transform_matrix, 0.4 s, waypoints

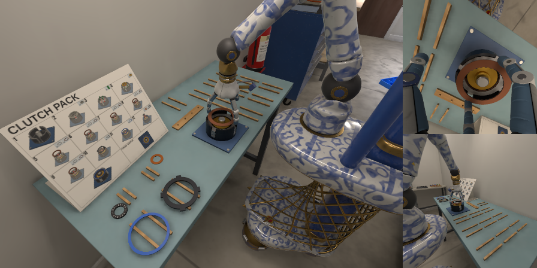R 390 179 92, 0 -10 -100, -1 100 -10, 133, tips 0 -88 143, 60 30 150, -61 31 150. Base. Camera 82 780 604, 42 -59 -69, -81 -58 0
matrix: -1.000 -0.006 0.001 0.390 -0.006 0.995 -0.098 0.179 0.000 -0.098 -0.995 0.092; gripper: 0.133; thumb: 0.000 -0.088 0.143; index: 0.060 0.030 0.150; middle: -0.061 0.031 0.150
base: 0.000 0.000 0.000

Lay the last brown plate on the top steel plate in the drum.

matrix: -1.000 -0.006 0.002 0.390 -0.006 0.998 -0.067 0.179 -0.002 -0.067 -0.998 0.089; gripper: 0.118; index: 0.044 0.027 0.151; middle: -0.044 0.028 0.151
